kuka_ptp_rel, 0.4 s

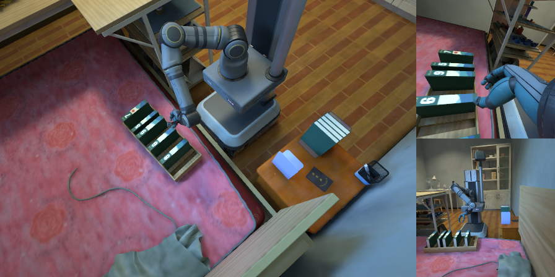R joints 32 65 55 116 84 -89 26, 440 -23 234, 46 -18 -87, -45 -89 -6, 30, tips 13 18 104, 18 60 105, 3 60 105. Torso joints 248. Base. Camera 555 509 1135, -20 -35 -92, -77 64 -8

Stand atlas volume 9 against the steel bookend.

PTP_REL {A1 2.08, A2 0.64, A3 -11.46, A4 -4.31, A5 -22.50, A6 11.39, A7 -3.38}
GRIP(30.0)
SET_torso({t1 -1.1})
